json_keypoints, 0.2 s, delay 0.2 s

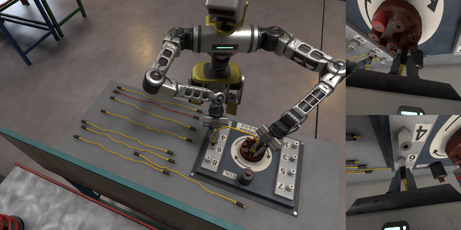R 460 -39 117, 63 -3 -78, 6 100 1, 15. L 513 137 128, 29 -51 -81, 86 52 -2, 16. Base. Camera 985 -142 1033, -59 -9 -80, -7 100 -5
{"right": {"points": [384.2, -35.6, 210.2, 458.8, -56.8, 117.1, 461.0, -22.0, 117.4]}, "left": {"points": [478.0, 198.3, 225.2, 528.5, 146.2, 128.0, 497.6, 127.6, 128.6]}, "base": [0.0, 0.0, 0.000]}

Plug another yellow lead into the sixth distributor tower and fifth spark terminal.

{"right": {"points": [383.1, -35.6, 213.7, 456.3, -64.7, 119.7, 459.8, -14.9, 120.3]}, "left": {"points": [477.5, 199.4, 227.2, 533.9, 150.9, 129.9, 491.1, 125.1, 130.7]}}
